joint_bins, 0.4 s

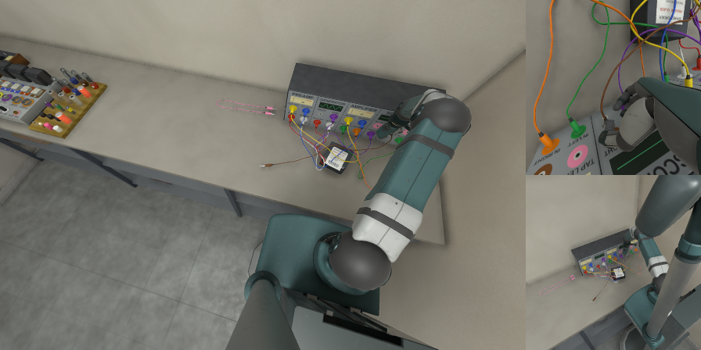R joints 18 66 68 28 -131, 702 -252 975, 45 -63 -64, -11 67 -73, 12, tips 18 28 106, 17 67 108, 6 44 74. Torso joints 827. Base. Camera -1 188 1756, 40 11 -91, 26 -96 0

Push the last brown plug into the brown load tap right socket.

130 95 170 117 143 33 128 128 128 128 128 128 128 128 128 128 128 128 128
